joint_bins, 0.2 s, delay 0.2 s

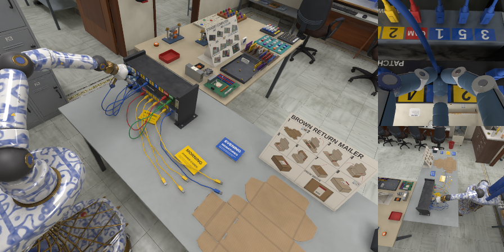R joints -58 61 -50 80 50 15 -62, 719 274 188, 73 0 -69, 33 87 36, 1, tips 0 -14 145, 7 4 146, -3 1 145. Torso joints 585. Base. Camera 166 -582 944, 52 38 -77, 67 -74 8

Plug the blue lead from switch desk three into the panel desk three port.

128 129 128 127 128 128 128 0 128 128 128 128 128 128 128 128 128 128 128 128 128
